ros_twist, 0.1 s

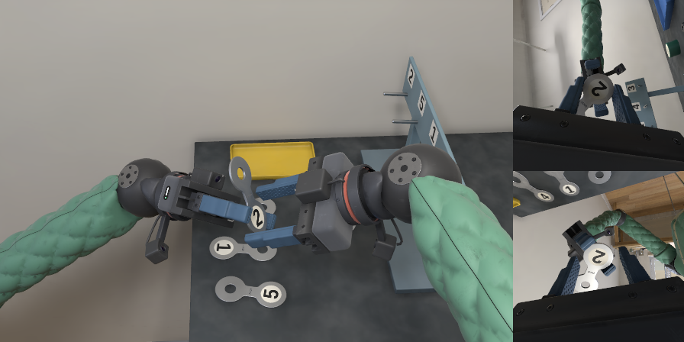R 517 -441 172, 15 84 -53, -98 8 -16, 62. L 520 -430 164, -46 -83 32, 46 -53 -71, 44. Camera -3 -491 764, 71 8 -70, 11 -99 0

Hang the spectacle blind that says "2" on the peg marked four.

right_twist: {linear: {x: -0.007, y: -0.032, z: 0.022}, angular: {x: 0.00, y: 0.00, z: 0.00}}
right_gripper: {position: 0.062}
left_twist: {linear: {x: 0.000, y: 0.000, z: 0.000}, angular: {x: 0.00, y: 0.00, z: 0.00}}
left_gripper: {position: 0.034}
